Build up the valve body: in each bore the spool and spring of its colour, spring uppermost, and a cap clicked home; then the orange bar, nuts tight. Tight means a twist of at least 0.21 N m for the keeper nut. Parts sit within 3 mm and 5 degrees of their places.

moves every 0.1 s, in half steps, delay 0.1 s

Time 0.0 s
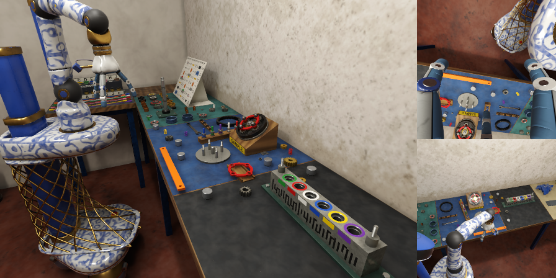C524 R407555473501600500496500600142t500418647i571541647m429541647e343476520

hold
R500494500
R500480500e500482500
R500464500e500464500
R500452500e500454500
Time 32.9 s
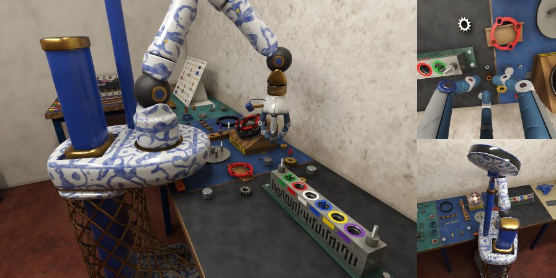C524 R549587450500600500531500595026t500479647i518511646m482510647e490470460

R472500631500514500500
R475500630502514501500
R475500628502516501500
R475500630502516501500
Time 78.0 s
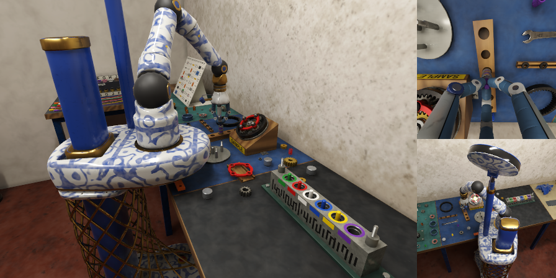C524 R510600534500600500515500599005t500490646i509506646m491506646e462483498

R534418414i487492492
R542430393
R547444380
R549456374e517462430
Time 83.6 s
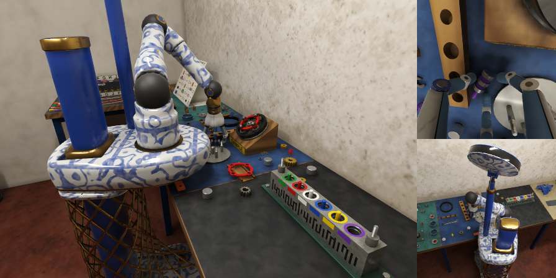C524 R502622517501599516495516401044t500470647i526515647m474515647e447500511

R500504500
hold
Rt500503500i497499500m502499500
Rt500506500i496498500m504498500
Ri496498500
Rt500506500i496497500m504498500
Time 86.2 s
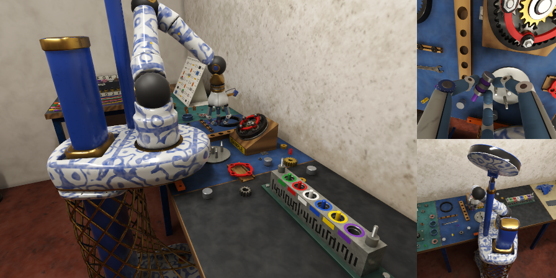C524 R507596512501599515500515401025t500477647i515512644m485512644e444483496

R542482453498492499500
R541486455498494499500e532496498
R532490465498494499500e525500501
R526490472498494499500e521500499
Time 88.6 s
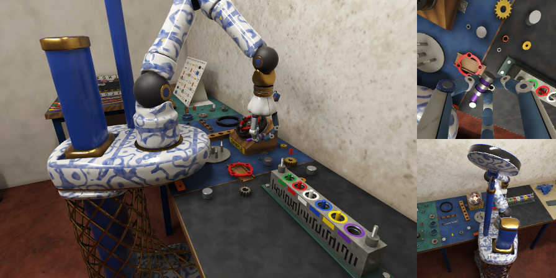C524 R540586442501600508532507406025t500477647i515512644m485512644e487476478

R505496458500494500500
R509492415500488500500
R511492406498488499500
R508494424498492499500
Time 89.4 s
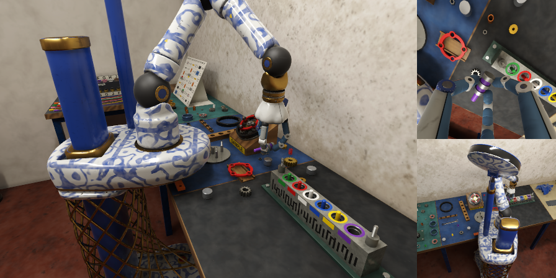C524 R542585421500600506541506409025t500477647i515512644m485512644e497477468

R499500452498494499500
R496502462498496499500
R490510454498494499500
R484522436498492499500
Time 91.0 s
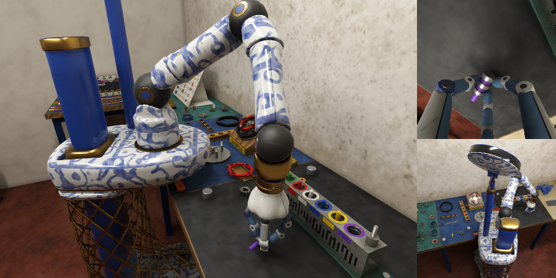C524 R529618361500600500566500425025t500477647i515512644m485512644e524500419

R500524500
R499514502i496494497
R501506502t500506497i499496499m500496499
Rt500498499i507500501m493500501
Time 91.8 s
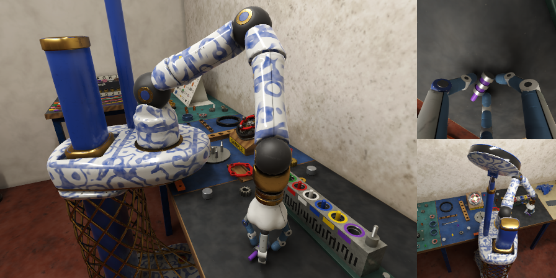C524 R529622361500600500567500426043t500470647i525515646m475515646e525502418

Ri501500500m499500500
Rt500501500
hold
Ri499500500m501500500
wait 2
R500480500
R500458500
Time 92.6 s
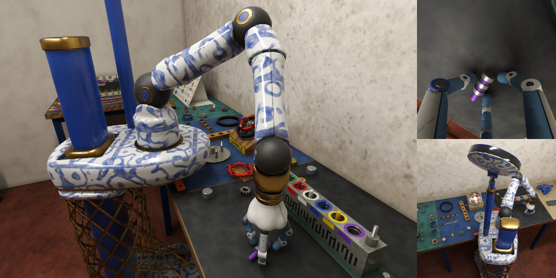C524 R529621361500600500567500426046t500469647i527516646m473516646e525501418

R500434500
R499420498t500503500i498499500m502499500
R495418496t500508500i493496500m507496500
R488432492t500502500i498499500m502499500e478468519
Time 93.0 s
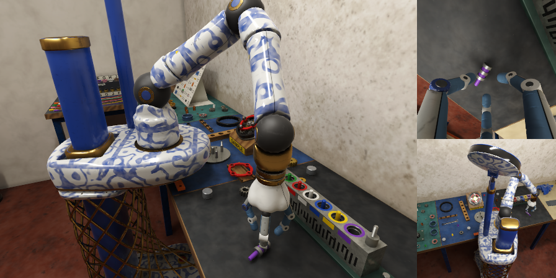C524 R528606360500600500567499426041t500472647i525515647m475515647e520492423

R484454489t500503499i495497499m505497499e485482508
R485474488t500503500i497498500m502498500
R491488494t500505500i496498500m504498500
R497496497i497498501m503498501
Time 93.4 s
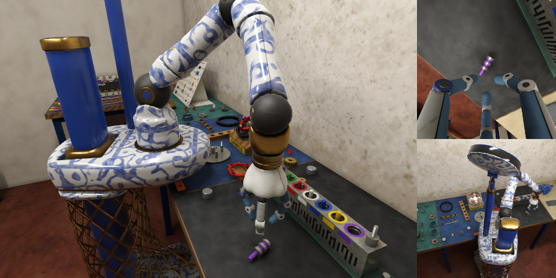C524 R525599358500600500567500426032t500476646i520512646m479512646e517489424

Ri498499499m502499499
Rt500503499i495497498m504497498
Rt500501500i500499500m501500500
Rt500492504i508504504m493504504
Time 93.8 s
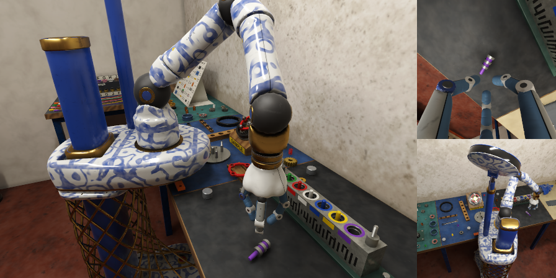C524 R525599358500600500567500426024t500479646i517510645m483510645e517489424

Rt500475506i525515507m476514507
Rt500457505i536521505m462522505
Rt500453499i540523500m457525498
Rt500464495i533519494m466519494
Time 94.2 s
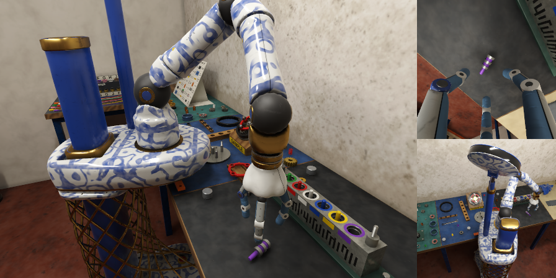C524 R525599358500600500567500426102t500439653i550529653m449530653e517489424

Rt500479494i521512494
Rt500491497
hold
R498500499t500501500i500500499m501500500
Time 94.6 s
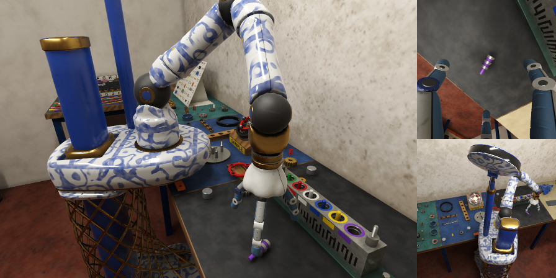C524 R525599358500600500567500426142t500419647i570540647m429540647e517489424

R493508496500514500500t500516500i494497500m506497500
R484520489500534500500t500512500i490494500m510494500
R483534487500552500500t500510499i490494500m509495500
R486546490500560500500t500505499i491495499m509495499
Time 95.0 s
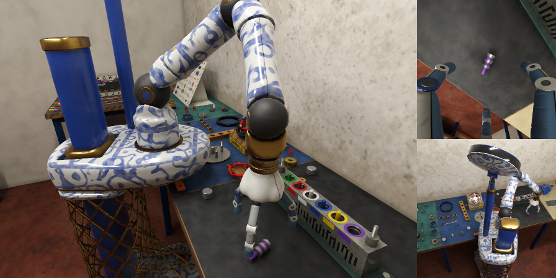C524 R523602357500600500555500416126t500431647i563536647m437536647e518491423

R491544495498554499500i491495499m509495499
R494532498498540499500t500504500i490495500m509495500e519528497
R498516501500522500500t500505500i489494500m510494500
R500506500500508500500t500507500i489494500m511494500
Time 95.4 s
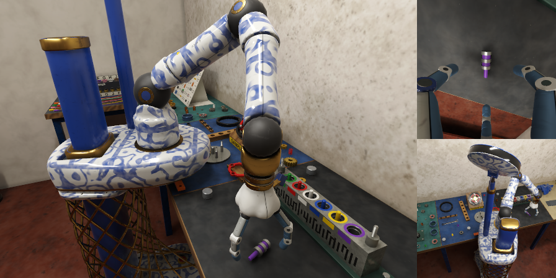C524 R522610356500600500522500402104t500437647i550529647m449529647e523498420

Rt500508500i490494500m510494500
Rt500508500i490494498m510494499
Rt500508500i490494494m510494495
Rt500508499i490494490m510494491
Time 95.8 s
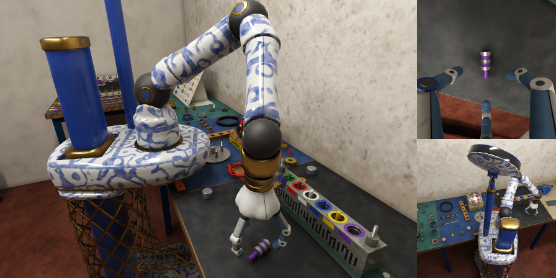C524 R522610356500600500521500402082t500446647i539523646m460523646e524499420

Rt500508500i489493488m511494487
Rt500510496i490494492m510494491
Rt500512491i490494495m510494494
Rt500512489i491495498m510495498
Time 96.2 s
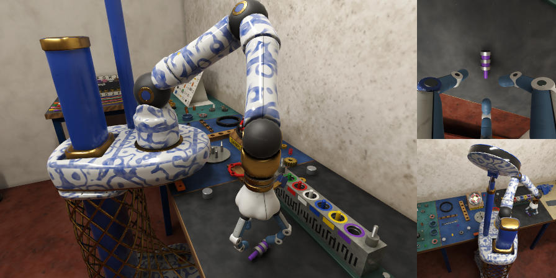C524 R522610356500600500521500402050t500459643i525514633m474515633e523498420

Rt500512489i495497499m505497499
Rt500510494i496498500m505497500
Rt500508497
R500506500t500506499i498499500
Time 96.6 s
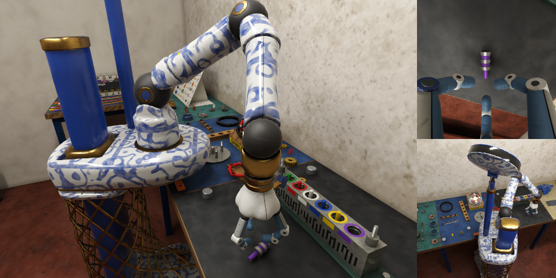C524 R522610356500600500521500402032t500472633i519511633m481511633e523498420

R496520499t500505500
R493536496t500505500
R489546495t500503500i498499499m502499499
R489548495t500501500i499499500m501500500
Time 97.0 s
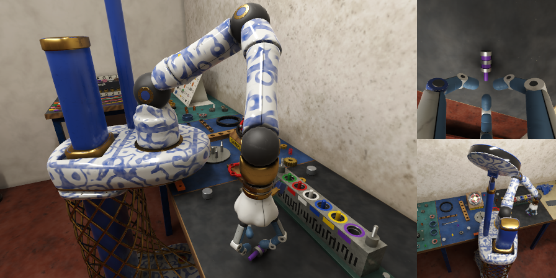C524 R521617355500600500521500402026t500478633i518510632m482510633e525502417

R493542496m501499499
R497534497t500502499i497498499m503498499
R498528499t500501500i499500500m501500500
R499520502t500502500i500501500m500500501
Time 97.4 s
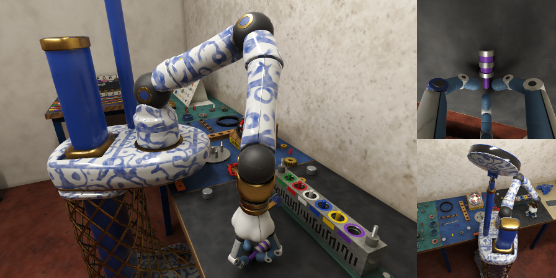C524 R520625355500600500522500402022t500479632i516509632m484509632e526506413

hold
R500502500
Rt500501500i499499500m501499500
Rt500505500i496497500m505497500
hold
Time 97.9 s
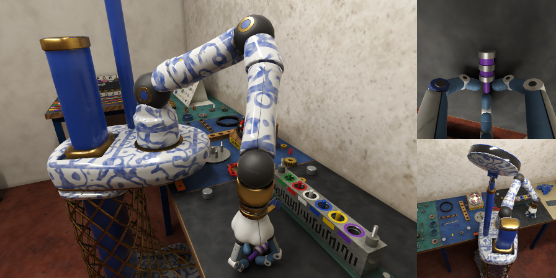C524 R520626355500600500521500402020t500482632i515509632m485509633e526507412

Rt500504500i496497500m505497500
Rt500504500i496497500m505498499
Rt500504500i496498500
Rt500504500i499500500m502499500
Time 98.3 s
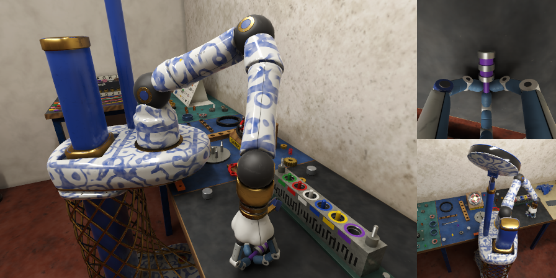C524 R520626355500600500522500402010t500486633i512507633m490506633e526507412

Rt500500499i498499498m502499499
Rt500500498i497498497m502498498
hold
Ri498498498
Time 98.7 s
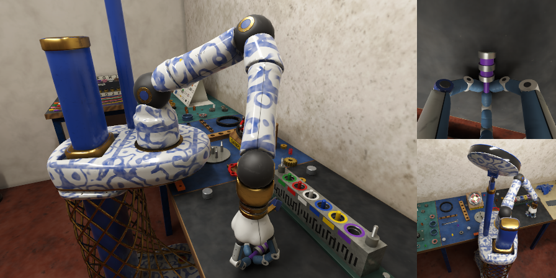C524 R520626355500600500522500402009t500486632i511507632m491505632e526507412

hold
Ri499498499m502500499
hold
R502496501e504502507
R501490502
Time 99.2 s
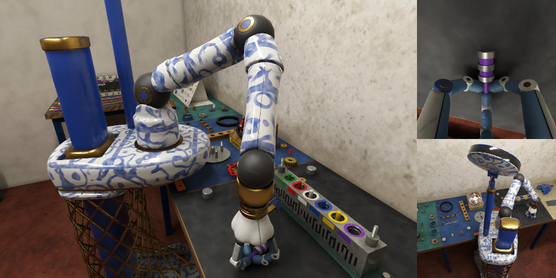C524 R520626355500600500521500402009t500486632i511506632m491505632e526507413

R503484503
R505480505
R508476508
R512474509m501499500
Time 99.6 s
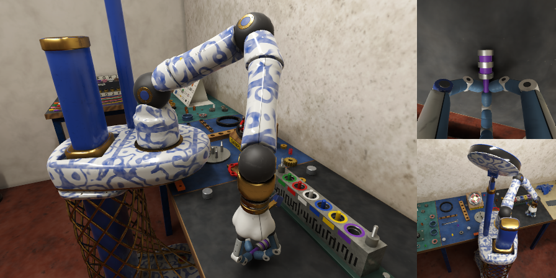C524 R521622356500600500521500402008t500486632i511506632m491505632e526505416

R514474510i498498499
R515476512t500502500
R517480515m501499499
R515484514t500502499
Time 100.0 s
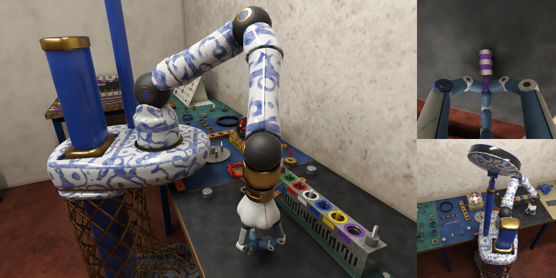C524 R524617358500600500521500402008t500486633i511506632m492505632e525502420

R513486512
R512490509t500502498i497497498
R509494506m500500501
hold
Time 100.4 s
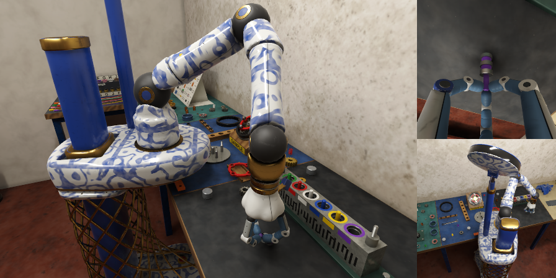C524 R526615361500600500521500402007t500486632i511506632m492504631e525500423

Ri498497498m501500500
hold
Rt500503498m502499498
Rt500504498i497496497m502499498
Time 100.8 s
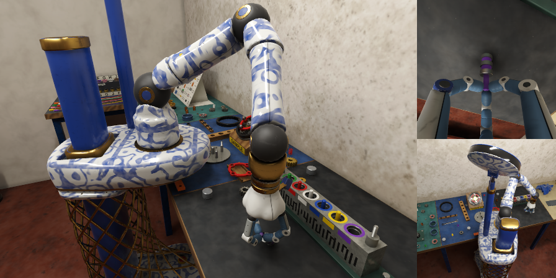C524 R526615361500600500521500402007t500486632i511506632m493504631e525500423

Ri496496497
R500496500
R500492500
R500488500
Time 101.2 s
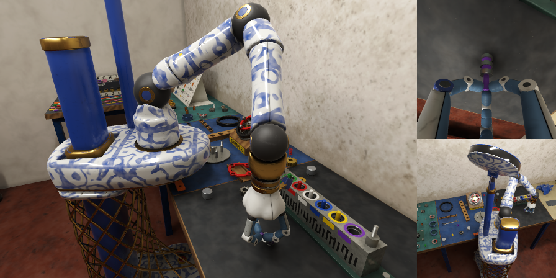C524 R526614361500600500521500402007t500486632i511507632m493504630e525500423

R500486500
R500488500
hold
Rt500504497i497495497m502499499
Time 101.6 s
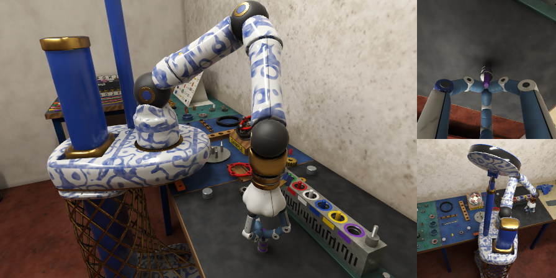C524 R526612361500600500522500402003t500488631i509505631m494503630e525499424

Rt500502499i497499498
Ri497500499
Rt500498502i501502502m497502503
Rt500499502i500501502m498501502
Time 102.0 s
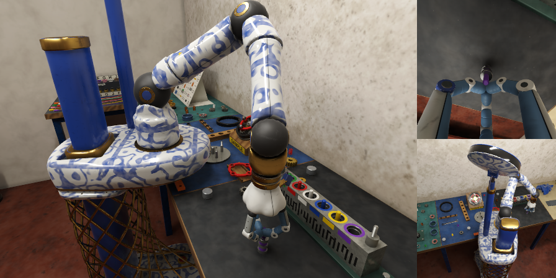C524 R526612361500600500521500402000t500490630i508503630m494503630e525499424

Rt500501500i497499499m501499500
Rt500501501i500501501m498501501
Rt500501500i499500500m501500500
Rt500502499i496498498m503499498
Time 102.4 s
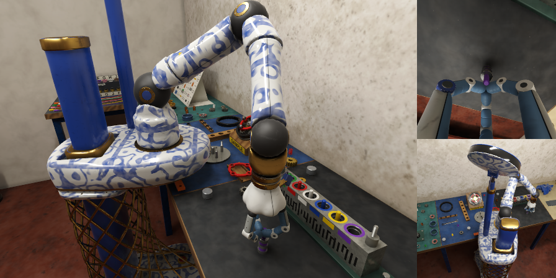C524 R526612361500600500521500402002t500490632i507504632m493504632e525499424

Ri497498498
Rm502499498
Rt500501500i499499499m502500499
R497500497t500499500i500500499m500501500
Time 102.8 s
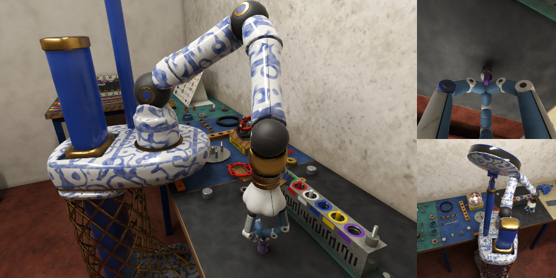C524 R526612361500600500521500402000t500491631i507503631m493503631e525499424

R491500494t500497501i503502501m497502501
R491488494t500495501i505504501m494503501
R497470497t500498501i503502501m497502501
R500464500500484500500t500495501i505503501m495503501e490482514
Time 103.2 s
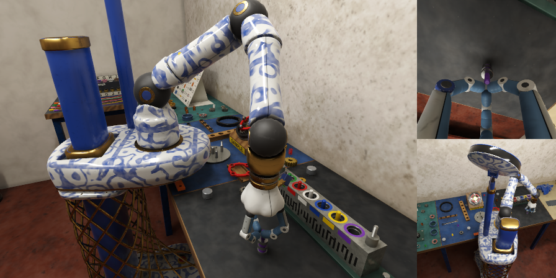C524 R525610360500600500521500402009t500487632i510506632m489506632e523497423

R502470501500462500500t500499500i502501500m499501500
R502478501502440501500t500495500i505503500m495503500
R501482502502426501500t500499500i501500500m499501500
R501484502500418500500t500495500i505502500m495503500
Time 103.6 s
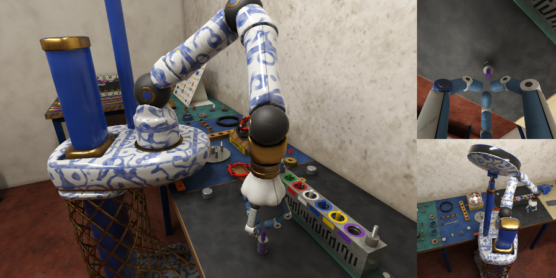C524 R525604360500600500557500418017t500483633i514508632m486508632e519492423

R501486502500416500500t500499500i501500500m499501500e477476492
R505488504502418501500t500496500i504502500m496502500e481480493
R507490504502420501500e482482491
R509496506500420500500
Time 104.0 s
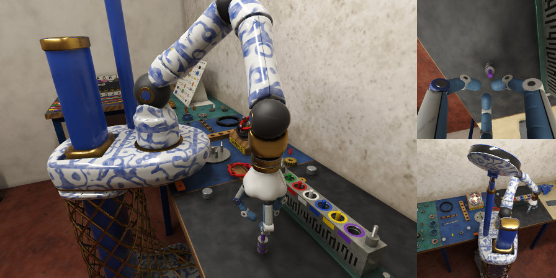C524 R526602360500600500593500464023t500480633i517509632m483510632e515487421

R508502508500422500500i501501500
R507504506500444500500
R503502503502474501500
R500500500
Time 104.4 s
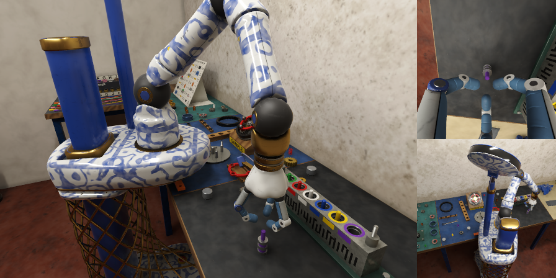C524 R527602362500600500600500503026t500479633i518510633m482510632e512485419

hold
hold
Rt500496504i504502504m497502504
Rt500481512i517510513m483510513
Rt500458516i536521516m464521516
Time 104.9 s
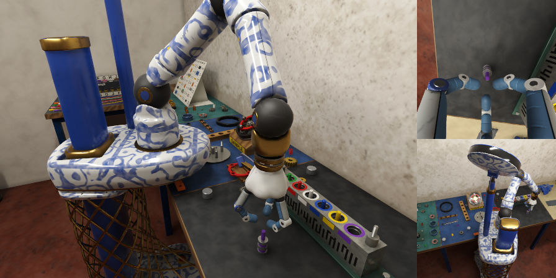C524 R527602362500600500600500503030t500477635i520511635m480511634e512485419

Rt500448510i544526511m455526511
Rt500462503i538522502m462522502
Rt500476497
Rt500490498
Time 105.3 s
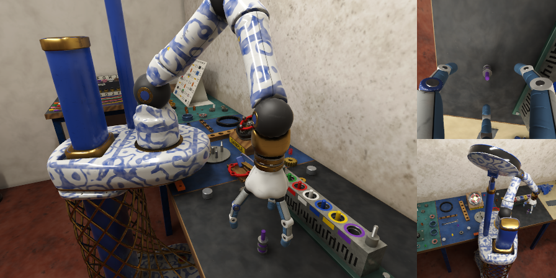C524 R527602362500600500600500503135t500425648i566538649m434538648e512485419

hold
Rt500501500i500500499m501500500
R501498502500472500500t500511500i495497500m506497500
R503494503500434500500t500513500i490494500m510494500
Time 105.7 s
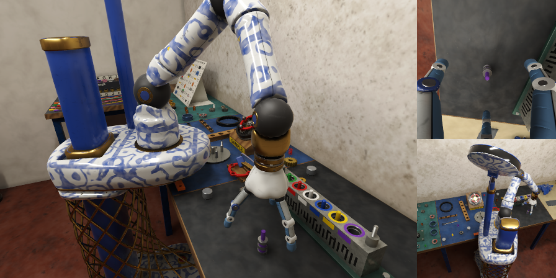C524 R527602362500600500600500505142t500419647i570541647m430540647e512485419

R505490504500410500500t500511500i490494500m509494500e478484488
R505490505500406500500t500507499i491495499m509495499e478484488
R505492505502406499500t500505499i491495499m509495499e477484485
R505492505502404499500t500504500i491495500m509495500
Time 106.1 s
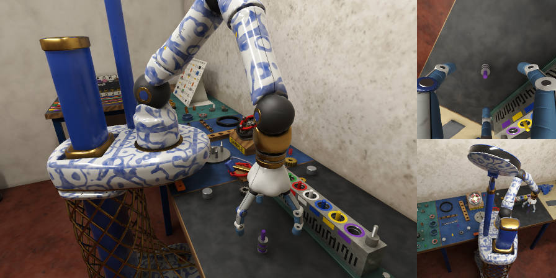C524 R528601362500600500583500556120t500432647i559534647m441534647e508482417

R505490504500404500500t500505500i490494500m510494500
R505490505500408500500t500507500i489494500m511494500
R503494503500434500500t500508500i490494500m510494500
R502498501t500508500i490494500m510494500
